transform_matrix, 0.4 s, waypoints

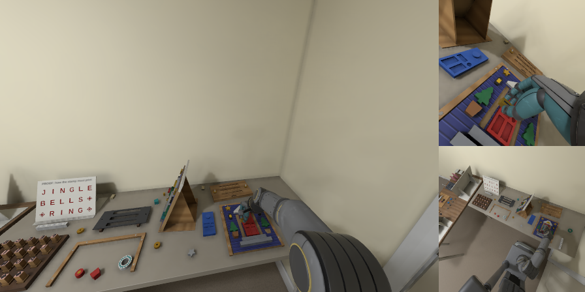R 487 -47 81, -8 10 -99, 100 1 -8, 7, tips 13 29 104, 20 48 105, 5 49 105. Base. Camera 31 143 643, 91 -15 -39, -17 -99 0
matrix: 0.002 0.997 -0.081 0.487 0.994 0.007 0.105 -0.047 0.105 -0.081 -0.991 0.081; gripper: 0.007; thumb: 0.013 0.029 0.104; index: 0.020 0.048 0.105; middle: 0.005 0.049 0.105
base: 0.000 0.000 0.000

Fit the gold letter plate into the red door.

matrix: 0.001 0.997 -0.082 0.496 0.994 0.007 0.105 -0.074 0.106 -0.082 -0.991 0.062; gripper: 0.000; thumb: 0.015 0.044 0.098; index: 0.018 0.039 0.102; middle: 0.005 0.042 0.102
